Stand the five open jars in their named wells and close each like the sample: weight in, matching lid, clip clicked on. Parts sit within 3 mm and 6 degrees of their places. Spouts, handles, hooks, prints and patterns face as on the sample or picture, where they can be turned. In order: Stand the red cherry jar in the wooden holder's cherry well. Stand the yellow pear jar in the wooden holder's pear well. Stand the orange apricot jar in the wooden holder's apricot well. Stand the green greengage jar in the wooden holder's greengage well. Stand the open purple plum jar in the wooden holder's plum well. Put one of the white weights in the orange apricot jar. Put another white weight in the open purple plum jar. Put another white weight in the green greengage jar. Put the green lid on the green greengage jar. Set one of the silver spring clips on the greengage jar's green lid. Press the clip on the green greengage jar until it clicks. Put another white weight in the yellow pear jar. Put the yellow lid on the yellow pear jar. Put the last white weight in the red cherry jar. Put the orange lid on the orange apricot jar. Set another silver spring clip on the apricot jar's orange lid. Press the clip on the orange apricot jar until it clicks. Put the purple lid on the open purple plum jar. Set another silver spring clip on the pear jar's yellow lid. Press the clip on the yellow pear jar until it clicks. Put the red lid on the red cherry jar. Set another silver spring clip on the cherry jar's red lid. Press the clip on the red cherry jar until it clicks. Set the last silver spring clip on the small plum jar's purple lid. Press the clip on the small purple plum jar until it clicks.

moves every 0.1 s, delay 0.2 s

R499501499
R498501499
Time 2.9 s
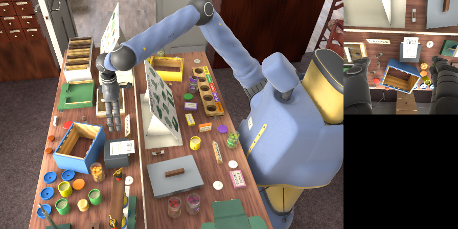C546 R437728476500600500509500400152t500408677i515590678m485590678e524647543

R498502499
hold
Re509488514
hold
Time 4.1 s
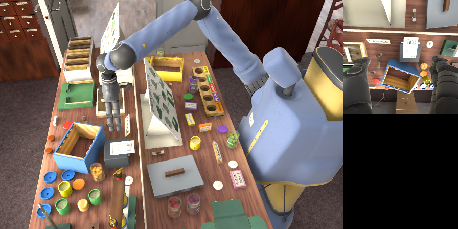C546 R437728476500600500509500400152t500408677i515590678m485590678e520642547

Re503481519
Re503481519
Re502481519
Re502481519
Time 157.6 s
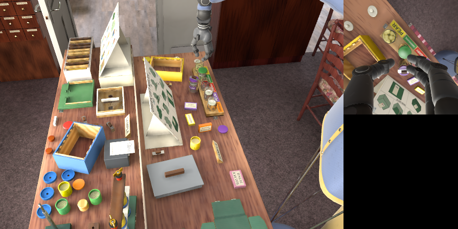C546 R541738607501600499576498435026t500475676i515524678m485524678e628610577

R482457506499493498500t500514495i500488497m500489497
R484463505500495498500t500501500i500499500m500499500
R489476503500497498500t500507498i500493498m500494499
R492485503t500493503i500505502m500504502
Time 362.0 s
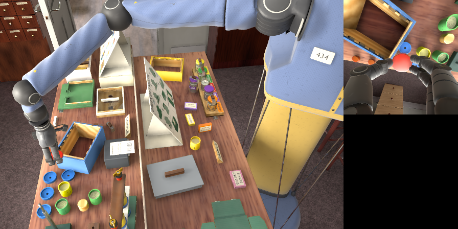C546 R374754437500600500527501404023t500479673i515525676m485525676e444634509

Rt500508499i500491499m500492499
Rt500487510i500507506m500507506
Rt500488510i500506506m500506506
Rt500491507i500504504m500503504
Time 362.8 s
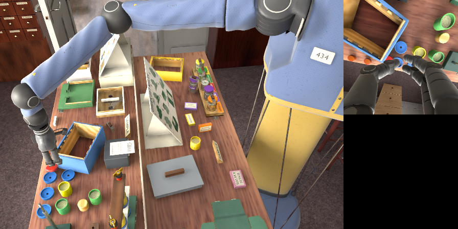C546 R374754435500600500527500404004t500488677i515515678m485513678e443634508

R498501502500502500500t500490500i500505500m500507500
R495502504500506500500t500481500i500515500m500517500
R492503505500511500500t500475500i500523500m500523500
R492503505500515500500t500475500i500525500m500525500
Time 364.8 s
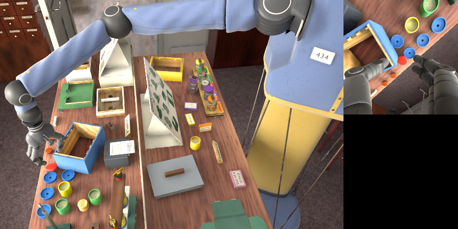C546 R366755440500600500425500433062t500457677i515541678m485541678e444638505

R495502503500519500500
R495502503500520500500
R495502503500520500500
R495503504500519500500
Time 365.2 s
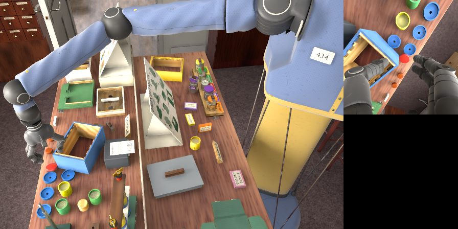C546 R365755441500600500410500457062t500457677i515541678m485541678e444640504

R495503504500519500500e500491507
R495502503500519500500
R494502503500520500500
R495502503500519500500
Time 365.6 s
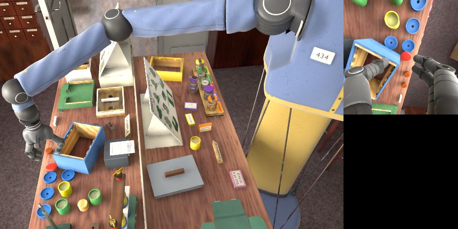C546 R364755442500600501401500484062t500457677i515541678m485541678e444640503

R495502503500519500500
R495502503500519501500
R494503503500519501500
R494503504499519500500
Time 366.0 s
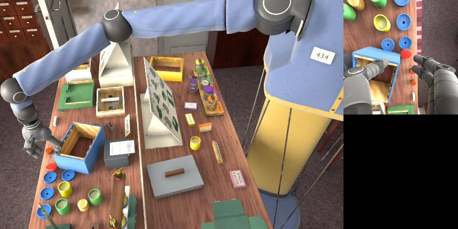C546 R362755443500600501401500513062t500457677i515541678m485541678e444641503

R493504504499519500500
R490506506500517500500
R488512506500513500500
R488525506500507500500
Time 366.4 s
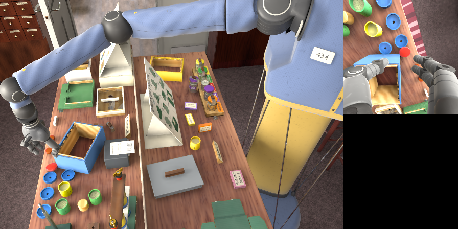C546 R360756445500600500408500540062t500457677i515541678m485541678e444643501

R490536505
R494539503
R496533501
R497524501
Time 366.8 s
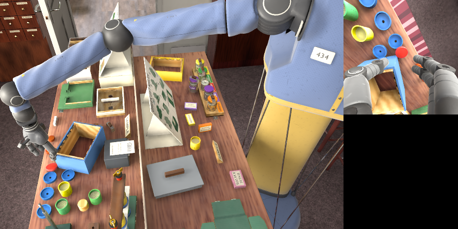C546 R357767447501600500412501548062t500457677i515541678m485541678e445650493

R497515501
R497508501
hold
hold
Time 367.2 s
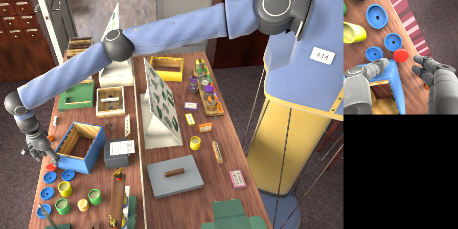C546 R357775447500600500412500548062t500457677i515541678m485541678e446654490

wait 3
R497502500
hold
hold
R496508500
R495515500
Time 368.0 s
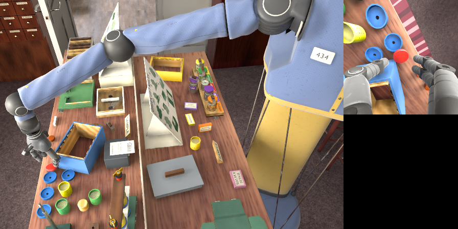C546 R357775447500600500412500548062t500457677i515541678m485541678e446654490

R495522500
R495524501
R495521501
R494514501
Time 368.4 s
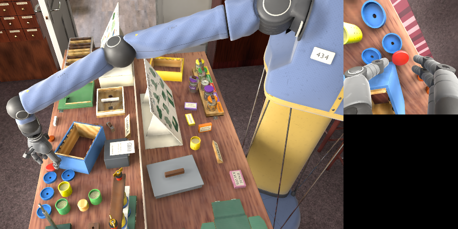C546 R356782447500600500412500548062t500457677i515541678m485541678e447658483

R494510502500500501500
R493509503
R493509503
R492509501
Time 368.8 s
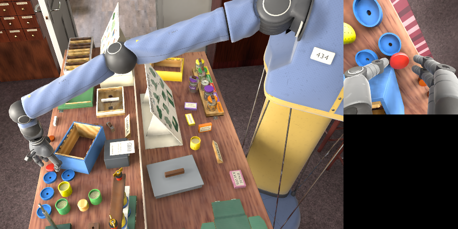C546 R355785448499600500412499548062t500457677i515541678m485541678e448661481

R491510502e498493508
R491510502
R492509503
R492509503
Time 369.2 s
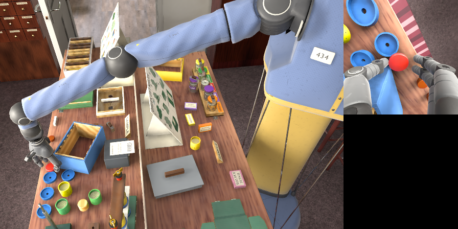C546 R354787448499600500412499548062t500457677i515541678m485541678e448662475

hold
hold
R493506500500500500500
hold
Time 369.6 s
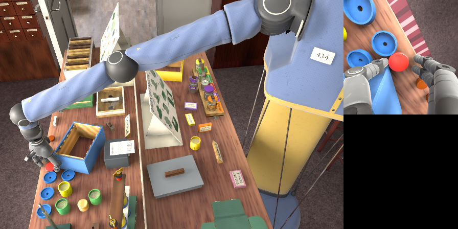C546 R353788449499600500412499548062t500456677i515541678m485541678e449663472

hold
R496506499t500505500i500496500m500496500
R499506498i500495500m500495500
R498506498t500505500i500495500m500495500
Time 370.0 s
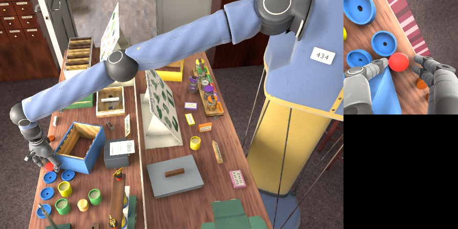C546 R354788449499600500412499548060t500458677i515541678m485541678e449663473

R496506499500500499500t500505500i500495500m500495500
Rt500505500i500495500m500495500
Rt500505500i500495500m500495500
Rt500505500i500495500m500495500
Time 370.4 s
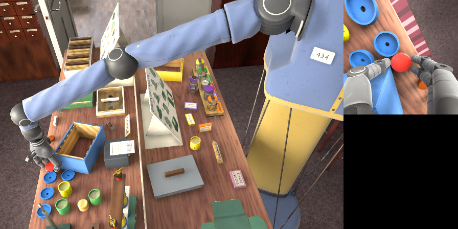C546 R355788448499600500412500548048t500464677i515534678m485534678e449663474

Rt500504499i500497499m500497499
Rt500515496i500490497m500489497
R494502501t500525492i500482495m500482495
R494495501t500528490i500480494m500480494
R494484499t500527490i500479494m500478493
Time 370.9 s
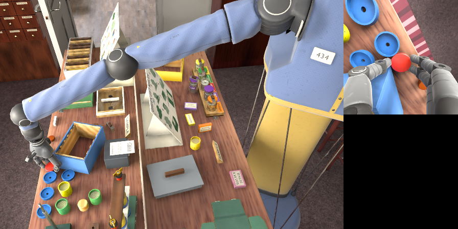C546 R355788448499600500412500548043t500466676i515532678m485532678e449663475

R493473497
R493459495
R495451495500500499500
R496450497
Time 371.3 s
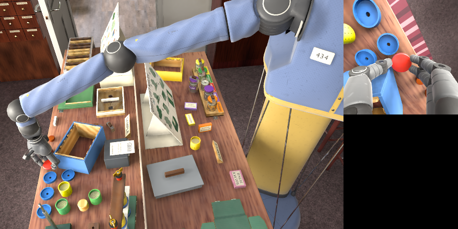C546 R354779447499600500412499548042t500467676i515532678m485532678e446655484

R497456498
R498469500
R498482500
R497493500
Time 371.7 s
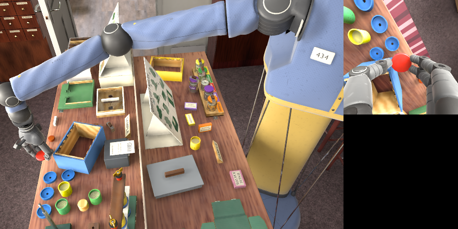C546 R353758446499600500412499548042t500467676i515532678m485532678e444645493

hold
hold
hold
R501502506
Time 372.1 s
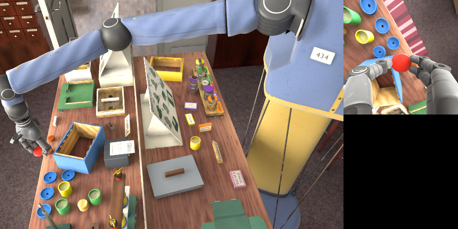C546 R353755445500600500412500548042t500467676i515532678m485532678e443644493

R504501513500499499500
R510499524500496499500
R516498533499492500500
R521497543499485500500
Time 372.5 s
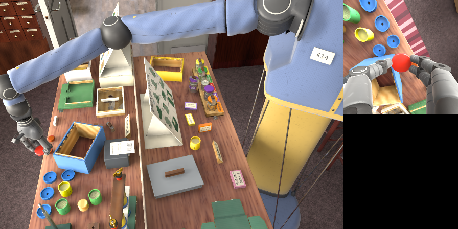C546 R355754449500600500412500547042t500467676i515532678m485532678e444642501

R524496548499477499500
R526496549500472499500
R526497548500470499500
R526498548499469498500
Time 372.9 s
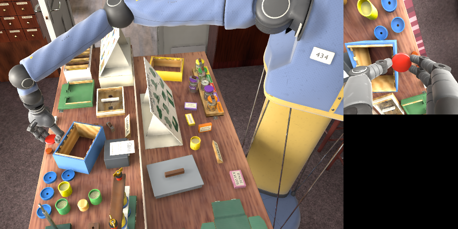C546 R365753466499600501403499523042t500467676i515532678m485532678e447626525

R525497549499468498500e515445541
R525497549499469499500
R525497550499469499500
R525497550500469499500
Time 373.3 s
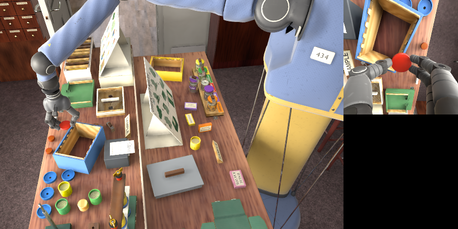C546 R377751485500600500403500478042t500467676i515532678m485532678e452608540

R525497549500469499500
R525497549500469499500
R525497549500470499500
R525497549500471499500
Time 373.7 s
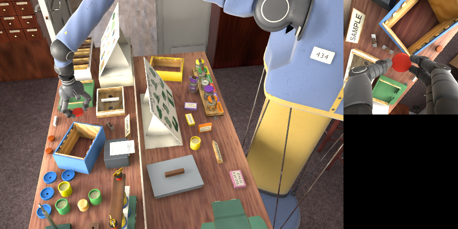C546 R388749506500600500422500437042t500467676i515532678m485532678e458591548

R525497548499474499500
R522497545499482499500
R519498539500489499500
R514499529
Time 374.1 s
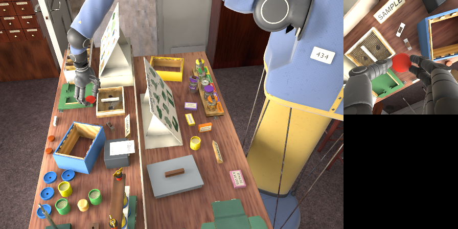C546 R400747526500600500453500412042t500467676i515532678m485532678e464578552

R508501517500498499500
R502501508
hold
hold
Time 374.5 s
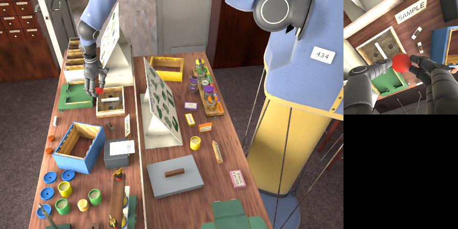C546 R406746536500600500460500408042t500467676i515532678m485532678e466574554

hold
R499502501 B500500499
B504503491
B510508477
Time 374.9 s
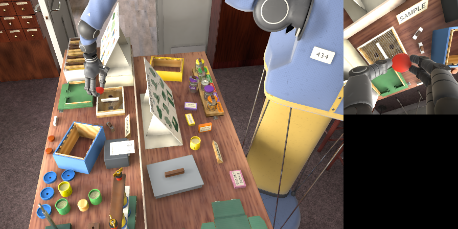C546 R406746536501600500460500409042t500467676i515532678m485532678e466574554

B517514460
B522519447
B527522437
B529523431
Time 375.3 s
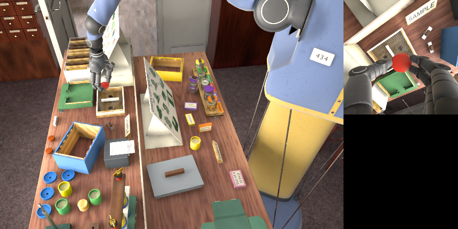C546 R415746553501600500450500413042t500467676i515532678m485532678e477574564

B530522430
B528520433
B524518442
B518515458
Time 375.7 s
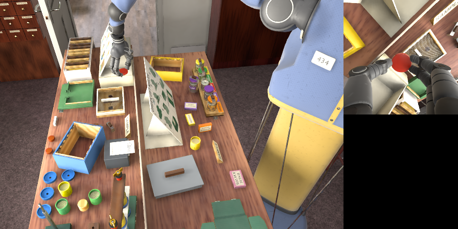C546 R438747584500600499434499425042t500467676i515532678m485532678e501573580

B512510475
B506505489
B504506489
B508513475
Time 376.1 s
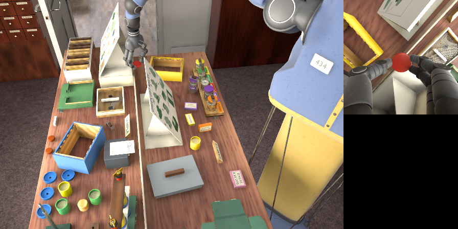C546 R451746593500600499427500431042t500467676i515532678m485532678e514572585

B513522458
B516529444
B517534435
B519537430
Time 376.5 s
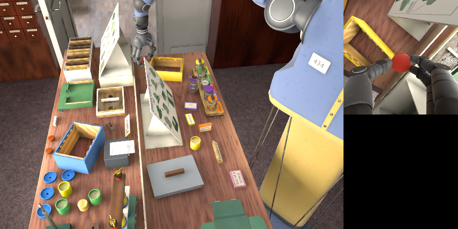C546 R469748606501600499420500440042t500467676i515532678m485532678e532571589

B519536431
B517532439
B514527448
B509518464
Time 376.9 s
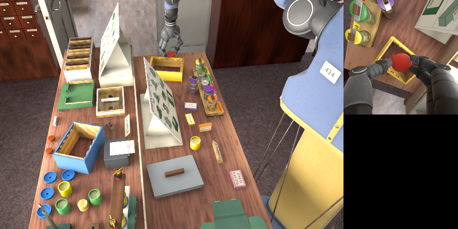C546 R508746619500600500410500456042t500467676i515532678m485532678e565571593

B505509480
hold
hold
hold
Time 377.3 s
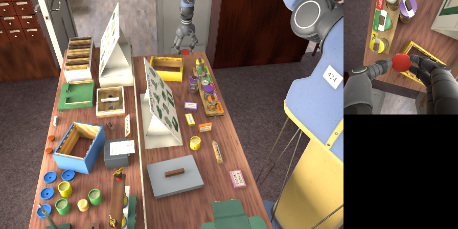C546 R521747623500600499407500463042t500467676i515532678m485532678e577572593

hold
hold
hold
hold
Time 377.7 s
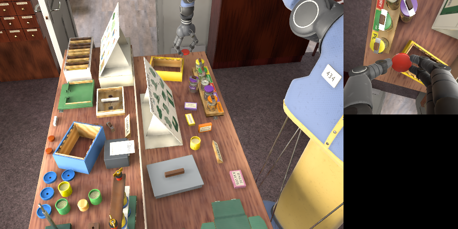C546 R521746623500600499407500462042t500467676i515532678m485532678e577571592

hold
R502501494
R506501488500498500500
R511503479500491500500
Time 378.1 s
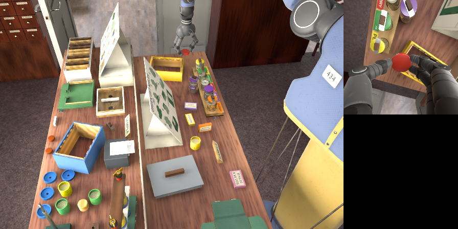C546 R522747623500600499407500462042t500467676i515532678m485532678e577571592

R516505471500484500500
R520507463500478500500
R521507461500474500500
R523508461500471499500
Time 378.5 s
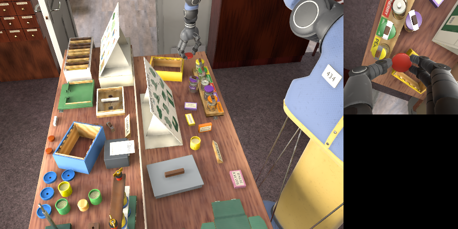C546 R528748612500600500417500444042t500467676i515532678m485532678e578567591

R523508460500471499500
R522510461500474500500
R521512462500477500500
R517514469499486500500
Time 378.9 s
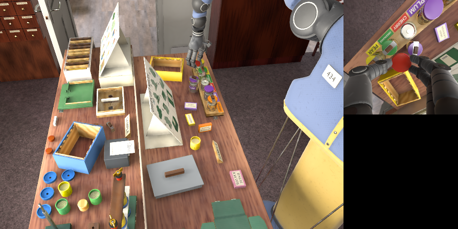C546 R538752595500600501447501415042t500467676i515532678m485532678e576564590

R512516478499494499500
R507514487
R503511493
hold
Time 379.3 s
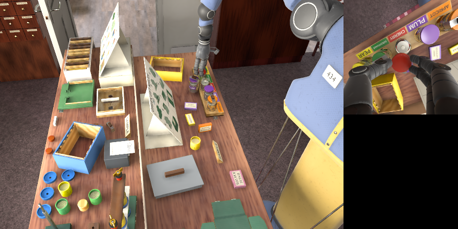C546 R544757586500600500459500409042t500467676i515532678m485532678e574568590

hold
hold
hold
hold
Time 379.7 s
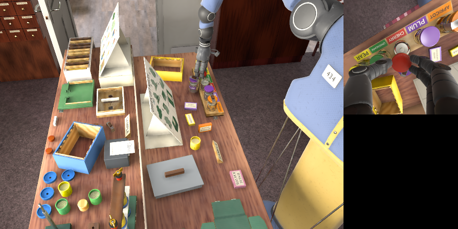C546 R544758585500600500458500409042t500467676i515532678m485532678e573568590

hold
hold
R499501497
R499500496
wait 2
R499501498
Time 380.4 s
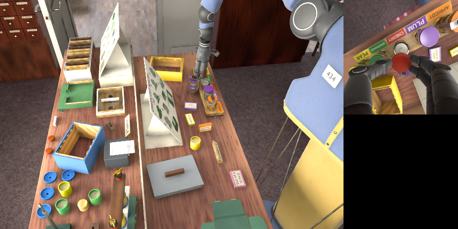C546 R544758585500600500458500409042t500467676i515532678m485532678e573568590

hold
R500501498
R504502497
R508504495
R513509493
R513513493
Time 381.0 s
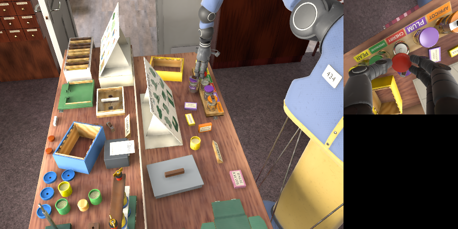C546 R545759584501600500458500409042t500467676i515532678m485532678e573569590

R508516495
R502516497
R500513498
R499508498
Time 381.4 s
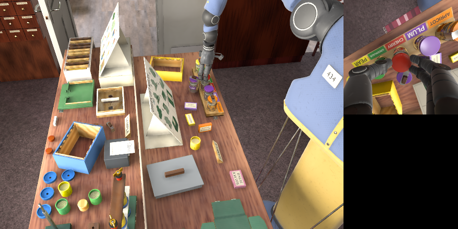C546 R550764583500600500458500409042t500467676i515532678m485532678e572573592

hold
hold
hold
hold
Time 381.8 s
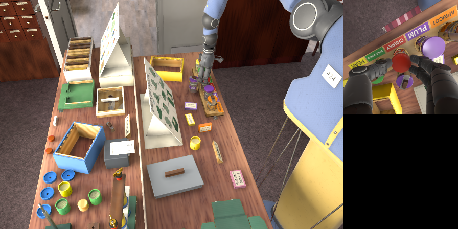C546 R550767583500600500458500409042t500467676i515532678m485532678e571575592

hold
hold
Rt500520494i500484496m500483495
Rt500507499i500494499m500494499
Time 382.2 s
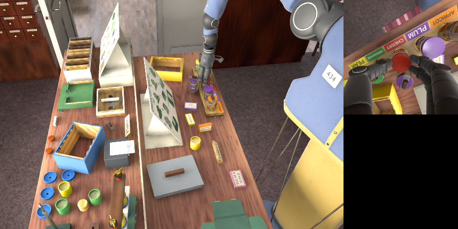C546 R550767583500600500458500409042t500467676i515531678m485532678e571575592

Rt500499500i500501500m500501500
Rt500498500i500502500m500502500
Rt500498499i500503500m500503500
Rt500498499i500503500m500503500
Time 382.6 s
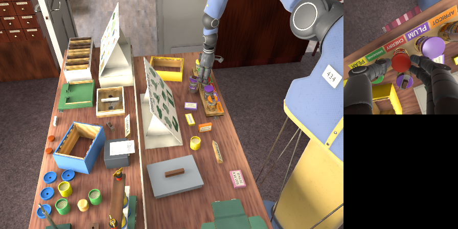C546 R550767583500600500458500409046t500464677i515533678m485534678e571575592

hold
hold
Rt500499501i500501500m500501500
Ri500501500
hold
Ri500501500
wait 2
R499496499
R498490499
R496481500
